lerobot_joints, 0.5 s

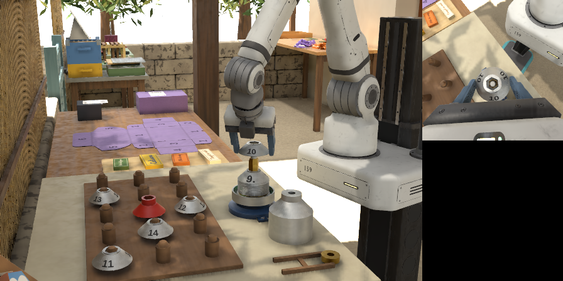R joints -9 19 124 -16 64 -21, 390 -3 149, -38 -32 -87, -65 76 1, 76. Torso joints 509. Camera 1128 961 511, -52 -81 -27, -84 54 -1
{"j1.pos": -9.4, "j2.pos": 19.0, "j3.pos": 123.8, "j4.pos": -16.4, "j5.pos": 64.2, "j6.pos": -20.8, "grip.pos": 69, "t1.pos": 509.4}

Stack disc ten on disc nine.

{"j1.pos": -9.5, "j2.pos": 21.3, "j3.pos": 124.8, "j4.pos": -17.2, "j5.pos": 60.7, "j6.pos": -19.2, "grip.pos": 60, "t1.pos": 509.4}
